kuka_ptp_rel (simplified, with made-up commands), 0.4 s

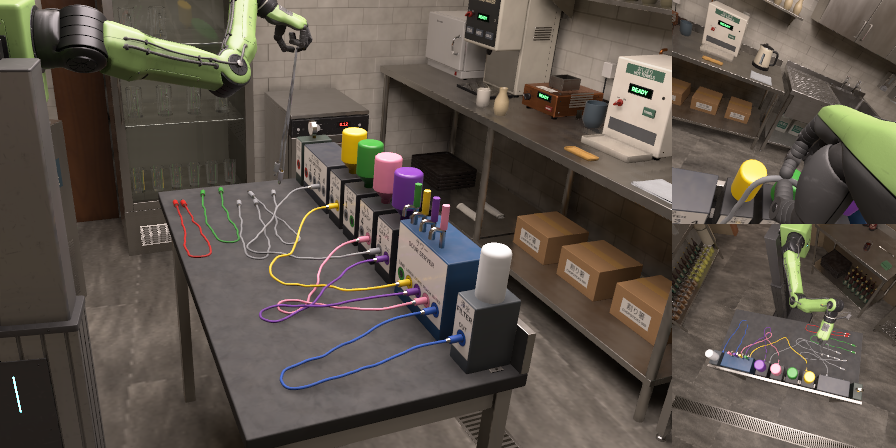R joints 48 57 80 -111 64, 465 -657 506, 13 -16 -98, -18 -97 13, 0, tips 18 37 106, 19 53 109, 7 45 65, -10 42 58. Torso joints 917. Base. Camera -1311 -372 845, 88 -21 -42, -21 -98 4

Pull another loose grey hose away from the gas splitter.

PTP_REL {A1 0.01, A2 -0.08, A3 -0.01, A4 0.01, A5 0.00}
SET_base({forward 0.0, left 0.0, turn_left -11.15})
